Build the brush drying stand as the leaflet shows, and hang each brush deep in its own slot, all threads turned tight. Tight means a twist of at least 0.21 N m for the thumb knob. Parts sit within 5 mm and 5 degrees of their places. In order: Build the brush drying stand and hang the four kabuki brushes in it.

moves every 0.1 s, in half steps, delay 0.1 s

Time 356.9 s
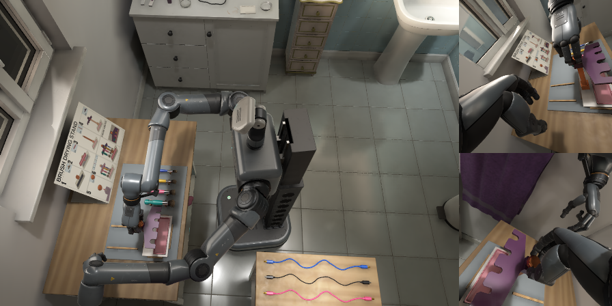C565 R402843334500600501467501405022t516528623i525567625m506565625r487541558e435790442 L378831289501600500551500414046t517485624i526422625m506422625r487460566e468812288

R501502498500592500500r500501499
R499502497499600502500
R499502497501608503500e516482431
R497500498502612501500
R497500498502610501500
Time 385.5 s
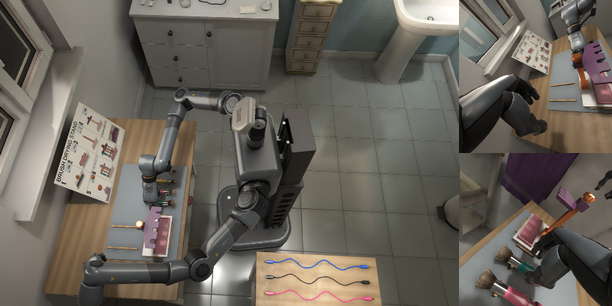C565 R410882372501600500492500400038t517519624i526574625m506574624r487540567e445829478 L378831289501600500552500414046t517485624i526422625m506422625r487460566e468812288

R500500500e522550490
hold
hold
hold
R499514502499500502500
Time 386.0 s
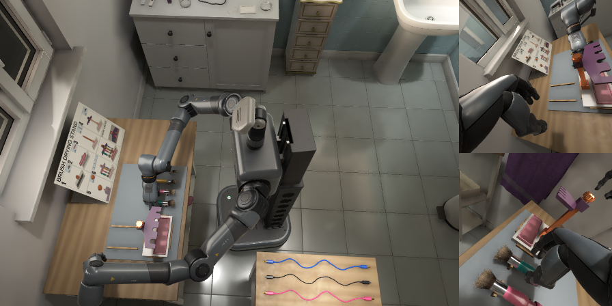C565 R410882372501600500492500400038t517519624i526574625m506574624r487540567e450839475 L378831289501600500551500414046t517485624i526422625m506422625r487460566e468812288

R496528502499498502500
R497536501
R500534500t500503500i500496500m500498500
R500524500t500505500i499494500m500495500
R500514500t500505500
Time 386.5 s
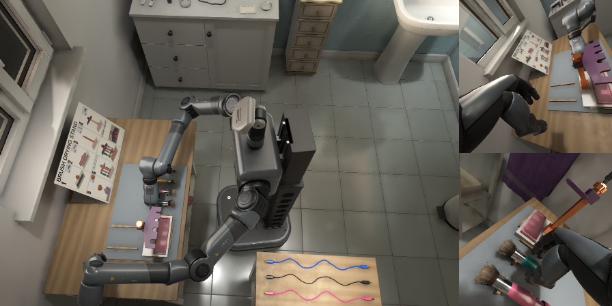C565 R409889372500600500493500400037t517520624i526573625m506574624r487540567e451841475 L378832289501600500551500414046t517485624i526422625m506422625r487460566e468812288

R500508500t500504500i499494500m500495500
R500504500t500504500i499494500m500495500
Rt500504500i499494500m500495500
Rt500504500i499494500m500495500
R502500501t500499500i500499499m500495500
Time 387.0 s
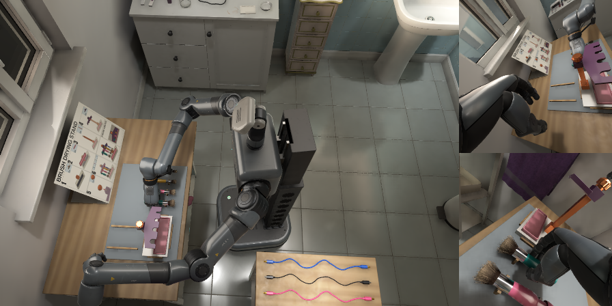C565 R409891372500600500493500400022t517526624i525564625m506566625r487540567e451842475 L378832289501600500551500414046t517485624i526422625m506422625r487460566e468812288

Rt500503500i500497499m500499500
Rt501509498i500495498m500498499r500500498
Rt501514496i499492498m500496498r500500497
R500494500t501514496
R503484499t501514497i499491498m500494498r500500497
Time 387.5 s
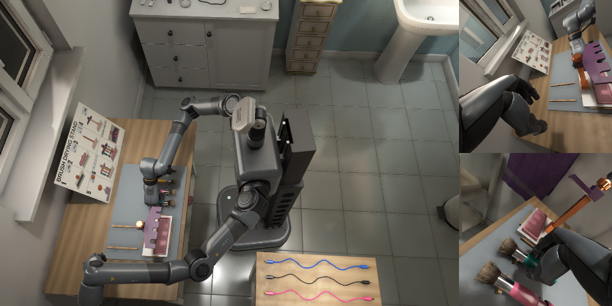C565 R409891373500600500493500400020t517527623i525563625m506564625r487540565e451842475 L378832289501600500551500414046t517485624i526422625m506422625r487460566e468812288

R508462498499498506500r500500497
R517446498498498512500t502513497m500493497
R536450497499498522500r500500497
R554466494498496531500
R560484492498496536500
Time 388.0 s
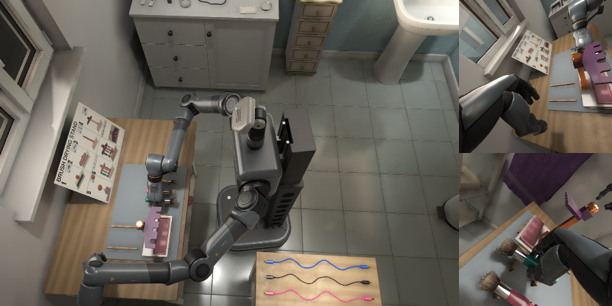C565 R413881372490599499494498400020t516527624i525563625m506564624r487540561e452841478 L378832289501600500551500414046t517485624i526422625m506422625r487460566e468812288

R560496492498496536500m500494498r500501497
R556502490496496535500
R555502488498494536500
R548500484498494536500
R541496477497496537500r500501499
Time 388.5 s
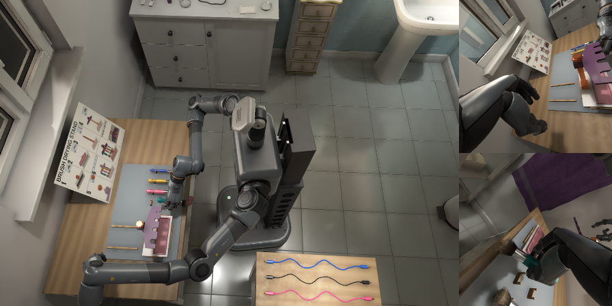C565 R429879369454589496500496400020t516527624i525563625m506564625r487541557e460848482 L378832289501600500551500414046t517485624i526422625m506422625r487460566e468812288

R531494469497496537500
R524494463497496537500
R518492457497494537500
R513490452498494536500
R506488448498496536500
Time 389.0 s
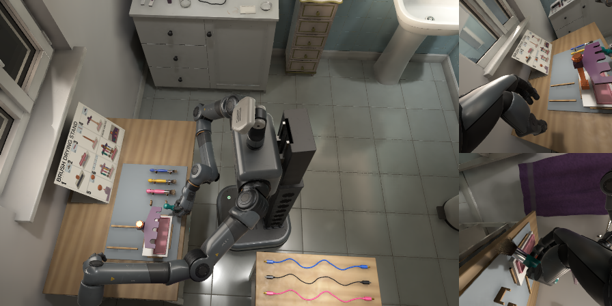C565 R435877359427568491507494400020t516527624i525563625m506564625r486542557e465857475 L378832289501600500551500414046t517485624i526422625m506422625r487460566e468812288

R500486443497496537500
R495484440497494537500
R491482435498494536500
R486482432496496535500e485498441
R482482427495494536500
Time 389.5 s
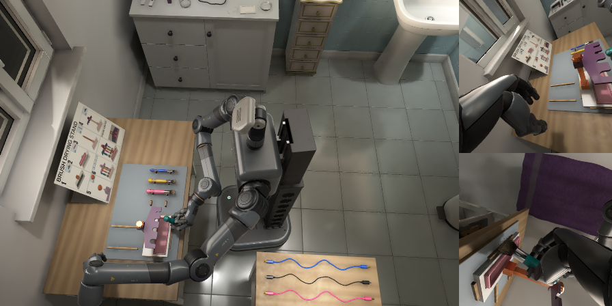C565 R434872344410542487512496401020t516527624i525563625m506564625r486542557e465861460 L378831289501600500551500414046t517485624i526422625m506422625r487460566e468812288

R478482425497494537500
R478480425498494536500
R479482435497496530500
R481486448498496524500
R485488462499496518500e488482465
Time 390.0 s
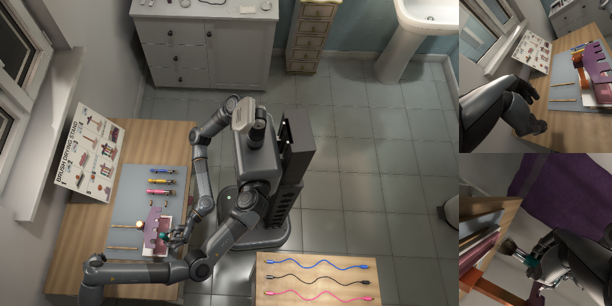C565 R427866322402508483517499402020t516527624i525563625m506564625r486542557e461859443 L378832289501600500552500414046t517485624i526422625m506422625r487460566e468812288

R490492473500498512500e489486475
R495496488499498506500
R499498497
hold
hold
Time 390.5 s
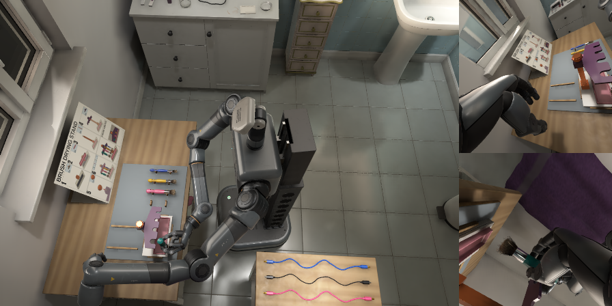C565 R425864317402500481519500402020t516527624i525563625m506564625r486542557e459857437 L378832289501600500552500414046t517485624i526422625m506422625r487460566e468812288

R495498501499500495500
R487496502499500490500
R477496503
R470498504
R473500503
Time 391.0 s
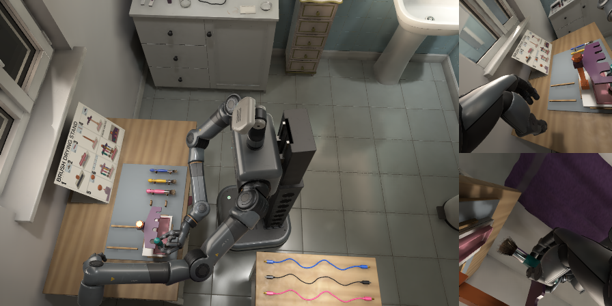C565 R423864318402504481519498402020t516527624i525563625m506564625r486542557e459856438 L378832289501600500551500414046t517485624i526422625m506422625r487460566e468812288

R478500502
R486502501
R490504501
R495504501
R497502501t502510497i499493498m500495498
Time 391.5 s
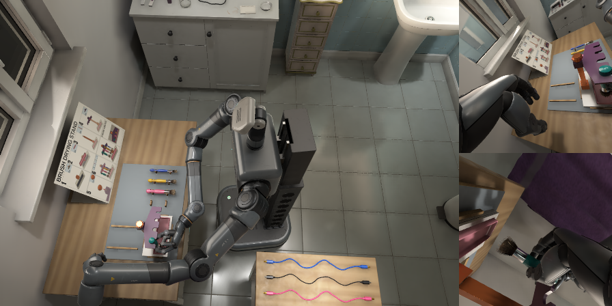C565 R417864318402504481519498402020t516527624i525563625m506564625r486542557e458855439 L378832289501600500551500414046t517485624i526422625m506422625r487460566e468812288

R499502502t501504499i500498499m500498499
Rt500499500i500501500m500501500
Rt500499500i500502500m500502500
Rt500498500i500502500m500502500
Rt500498500i500502500m500502500
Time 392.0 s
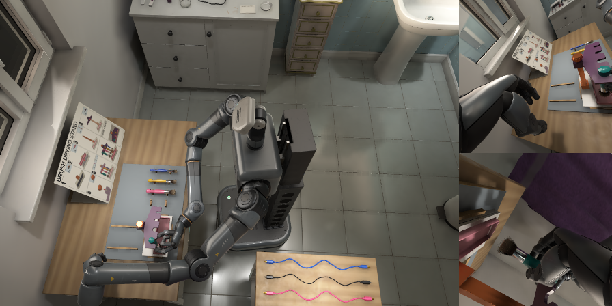C565 R417865318402504481519498402023t517525624i525565625m506566625r486542557e458855439 L378832289501600500551500414046t517485624i526422625m506422625r487460566e468812288

R503500499t500495500i501506500m500505500r500499502
R506500501t500496500i501507500m500505500r500499505
R516500504t500498500r500499505
R533498507499502497500i500502499r500499506
R545498514500502496500t500501500r500499505
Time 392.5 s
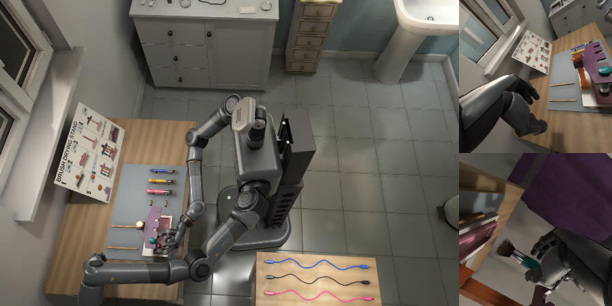C565 R419865319402504481519498402034t517521624i526572625m506571625r487541561e458856439 L378832289501600500551500414046t517485624i526422625m506422625r487460566e468812288

R548498529502502485500r500499504e511514525
R540500548502504471500m500501500r500500503e509514540
R524502555503504467500e509512544
R510502556501504466500e507508545
R503502555502506464500
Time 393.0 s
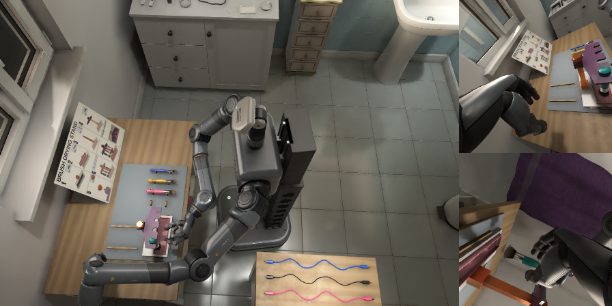C565 R429866330405525484516496401033t517522624i526572624m506572625r487540567e461860447 L378831289501600500551500414046t517485624i526422625m506422625r487460566e468812288

R503502552504506465500
R503502552504504465500
R503502552504504465500
R502504554503506467500
R500504553503506467500
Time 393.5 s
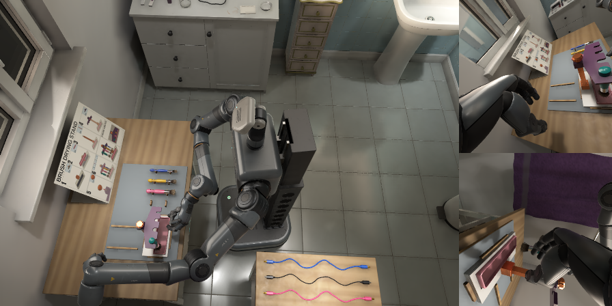C565 R431867345418556488510494401033t517522624i526572624m506572625r487540567e462860459 L378832289501600500551500414046t517485624i526422625m506422625r487460566e468812288

R497504554504506465500
R495504553504506465500
R493504553504504465500
R491504552504504465500
R486504552504504465500
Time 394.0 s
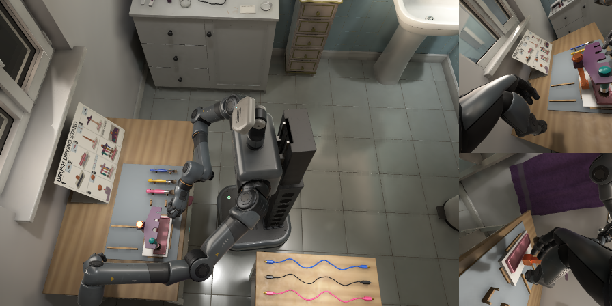C565 R430869360440579493503494400033t517522624i526572624m506572625r487540567e463858470 L378832289501600500551500414046t517485624i526422625m506422625r487460566e468812288

R482504552504506465500
R476506551504506465500
R470506549504504465500
R458506550504504465500
R449508549502504464500
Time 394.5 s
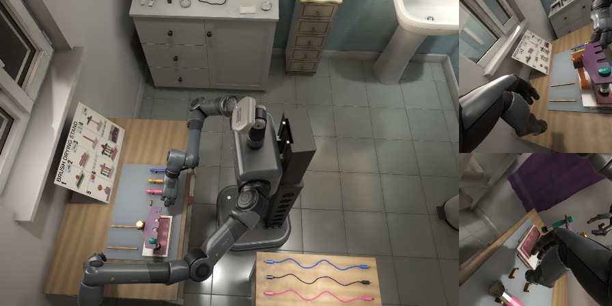C565 R425871374469595498498497400033t517522624i526572624m506572625r487540567e462852480 L378831289501600500551500414046t517485624i526422625m506422625r487460566e468812288

R441510547502504464500
R440514544503504467500
R451526537501504473500
R466538527502504480500
R483540513501502489500
